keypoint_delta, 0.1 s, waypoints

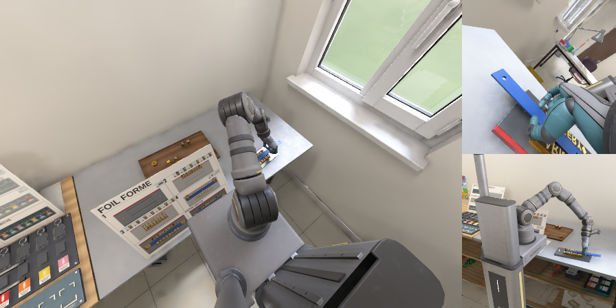R 205 735 487, 1 100 4, 66 2 -75, 10, tips 14 23 91, 15 54 92, 5 38 53. Base. Head -34 58. Camera 766, 0 84 54, 100 0 0

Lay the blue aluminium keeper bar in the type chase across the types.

R498504499511500495497499510t501512495i502489494m500500500 B500499500
